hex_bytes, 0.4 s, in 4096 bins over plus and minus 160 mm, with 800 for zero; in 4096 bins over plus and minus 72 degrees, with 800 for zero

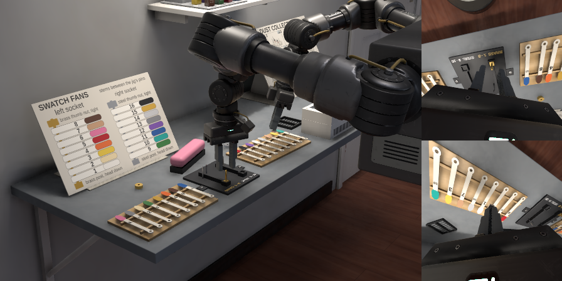R 191 650 1743, -26 97 0, 0 0 -100, 3. L 40 675 1504, 0 100 0, -89 0 -45, 28. Base. Camera 743, 0 37 93, 100 0 0

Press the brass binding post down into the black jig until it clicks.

800800800800800800F797D280593E800800800BEB800800800
